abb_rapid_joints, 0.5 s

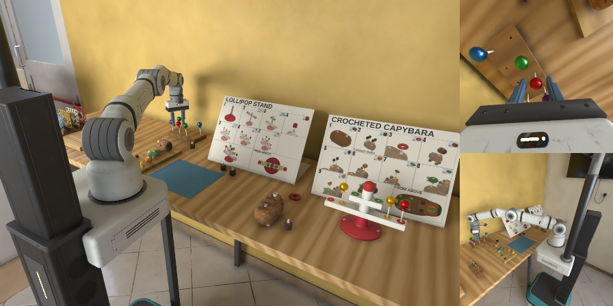R joints -25 75 31 0 74 148, 749 323 82, -1 0 -100, -83 55 1, 42. Torso joints 558. Base. Camera -457 -675 631, 79 45 -43, 49 -87 -1
MoveAbsJ [-25.0,75.1,31.3,0.3,73.9,148.5], vmax, fine, tool0;
g_MoveTo 41.6;
Set_torso [557.6];
Set_base [0.0,0.0,0.0];

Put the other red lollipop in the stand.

MoveAbsJ [-25.0,75.2,31.1,0.3,74.1,148.5], vmax, fine, tool0;
g_MoveTo 1.6;
Set_base [-0.1,0.0,0.0];
